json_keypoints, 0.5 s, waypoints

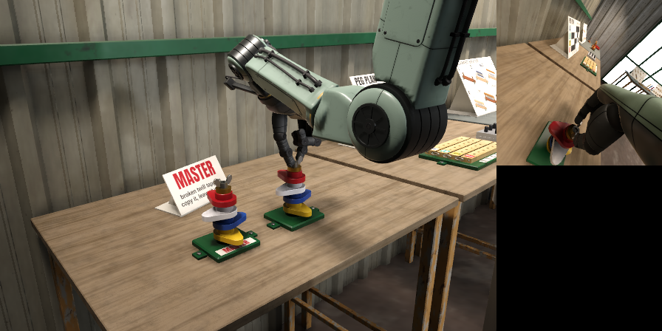R 521 -73 155, 1 -3 -100, 14 -99 3, 7, tips 10 37 148, 23 74 150, 8 53 87, -14 49 77. Base. Camera -238 414 427, 86 -42 -31, -44 -90 -3
{"arm": {"points": [519.5, -68.8, 275.3, 519.0, -59.2, 154.9, 522.7, -86.1, 155.9], "thumb": [10.4, 37.1, 147.7], "index": [23.0, 73.9, 149.6], "middle": [8.0, 52.8, 86.5], "ring": [-13.5, 49.0, 77.4]}, "base": [0.0, 0.0, 0.000]}

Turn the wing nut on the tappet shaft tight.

{"arm": {"points": [515.2, -73.5, 302.1, 504.4, -49.2, 181.4, 531.9, -101.7, 182.9], "thumb": [19.1, 16.4, 148.7], "index": [19.2, 96.7, 150.0], "middle": [8.0, 52.8, 89.0], "ring": [-13.5, 48.2, 79.8]}, "base": [0.1, 0.0, 0.000]}
